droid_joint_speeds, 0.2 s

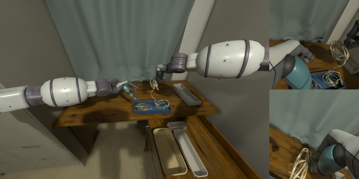R joints 132 49 -121 110 -129 47 -103, 794 -183 404, 25 5 -97, 96 8 25, 0, tips 18 50 153, 25 62 154, 9 56 79. L joints 101 50 -98 110 56 -21 95, 714 -5 332, -6 -79 -61, -100 8 0, 112, tips 21 8 154, 30 -125 155, 6 -125 154. Torso joints 521. Base. Head 0 36. Camera 173 0 751, 81 0 -58, 0 -100 0

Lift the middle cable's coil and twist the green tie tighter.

[-0.04, -0.08, 0.09, 0.03, 0.00, 0.42, 0.51, 1.00, 0.000, 0.000, 0.000, 0.000, 0.000, 0.000, 0.000, 0.000, 0.000, -0.12, 0.00, 0.08, -0.06, -0.03, 0.19, 0.07, 0.08, 0.000, -0.006, 0.002, 0.000, 0.009, 0.002, 0.000, 0.000, 0.000, 0.000, 0.000, 0.000, 0.00, 0.00, 0.00]
